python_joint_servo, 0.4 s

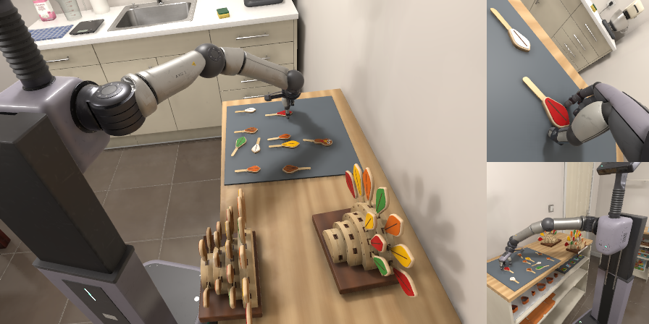R joints 95 25 -41 49 -88 55 81, 560 -467 18, 0 0 -100, 97 25 0, 28, tips 12 11 104, 12 67 105, 6 37 62, -9 34 55. Torso joints 824. Base. Camera -463 -629 712, 70 25 -67, 24 -97 -11
arm.servo_j([1.652, 0.430, -0.718, 0.848, -1.529, 0.962, 1.420])
arm.gripper.move(0.028)
arm.move_thumb(0.012, 0.011, 0.104)
arm.move_index(0.012, 0.067, 0.105)
arm.move_middle(0.006, 0.037, 0.062)
arm.move_ring(-0.009, 0.034, 0.055)
torso.move(0.824)
base.move(0.000, 0.000, 0.000)

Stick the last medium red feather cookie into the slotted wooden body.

arm.servo_j([1.645, 0.433, -0.716, 0.838, -1.529, 0.961, 1.424])
arm.gripper.move(0.020)
arm.move_thumb(0.012, 0.017, 0.104)
arm.move_index(0.012, 0.062, 0.105)
